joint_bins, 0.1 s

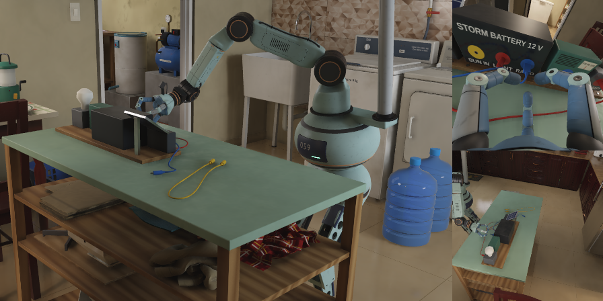R joints 53 57 85 111 65 -40, 538 -439 78, 95 9 -28, 2 -97 -26, 30, tips 0 -21 132, 18 10 133, -24 14 133. Torso joints 255. Base. Camera 1652 1353 565, -63 -73 -28, -76 65 3

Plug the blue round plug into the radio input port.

129 118 128 108 116 120 46 128 128 128 128 128 128 129 128 128 128 128 128 128
